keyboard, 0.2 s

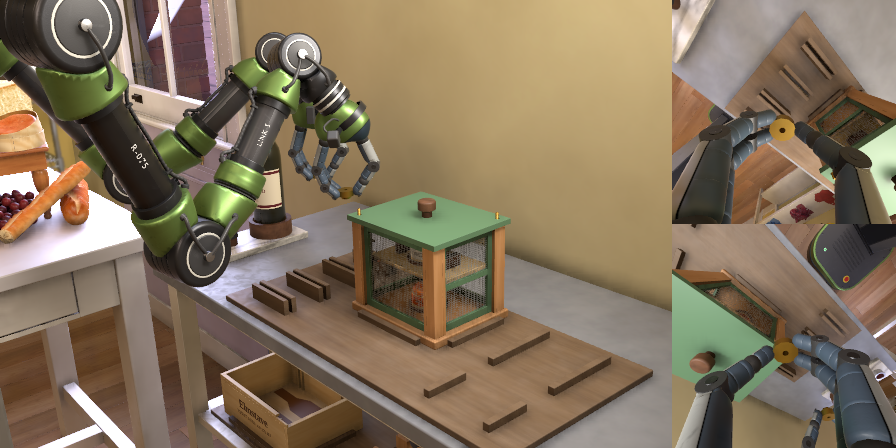R -7 421 1342, 1 100 10, -99 -1 11, 19, tips 0 -19 144, 12 18 146, -12 18 146. L -57 443 1527, -1 100 0, 97 1 -23, 19, tips 0 19 145, 12 -17 146, -12 -18 146. Base. Camera 688, -2 34 94, 100 6 0

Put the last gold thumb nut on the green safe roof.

R> d55 f3 s1 q4 x15 L> d21 s39 x15
